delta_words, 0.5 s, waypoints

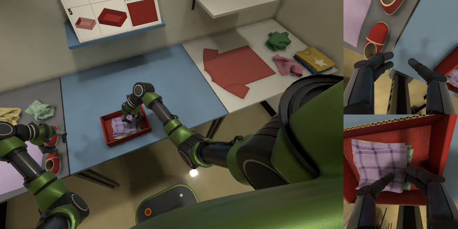R -209 794 425, -9 99 -4, 92 10 38, 25, tips 0 -22 146, 12 20 147, -12 21 147. L -522 726 261, 0 100 -1, 68 0 74, 31, tips 0 25 146, 12 -23 146, -12 -23 146. Base. Camera 842, 0 86 50, 100 0 0

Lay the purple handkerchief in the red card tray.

R right 11 up 3 away 5 tipaway 3 tipright 7 open 1t500500500i500500500m500500500 L right 0 open 1t500501500i500501499m500500500 B500500500
